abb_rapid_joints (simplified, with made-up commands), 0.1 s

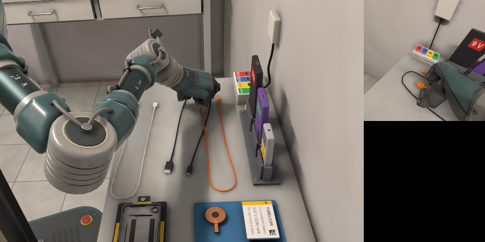R joints 54 59 -73 121 29 -63 93, 525 -133 16, 13 33 -93, 96 -28 4, 18, tips 16 23 106, 17 69 108, 6 43 74, -10 40 66, -22 39 59. Torso joints 682. Base. Camera 253 -896 597, 22 75 -63, 94 -33 -6
MoveAbsJ [54.1,59.0,-73.1,121.4,29.2,-62.7,93.5], v10, fine, tool0;
g_MoveTo 18.1;
Set_thumb [16.5,23.3,106.4];
Set_index [16.9,69.3,107.7];
Set_middle [6.5,43.4,74.3];
Set_ring [-9.7,40.3,65.6];
Set_little [-21.7,39.5,59.4];
Set_torso [681.8];
Set_base [0.0,0.0,0.0];

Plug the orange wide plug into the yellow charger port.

MoveAbsJ [53.9,58.8,-72.7,120.6,31.1,-61.4,93.4], v40, fine, tool0;
g_MoveTo 17.5;
Set_thumb [16.8,23.4,106.3];
Set_index [16.7,66.8,107.6];
Set_middle [6.5,43.4,74.4];
Set_ring [-9.7,40.3,65.7];
Set_little [-21.1,39.7,59.2];
Set_base [-0.2,-0.1,0.0];
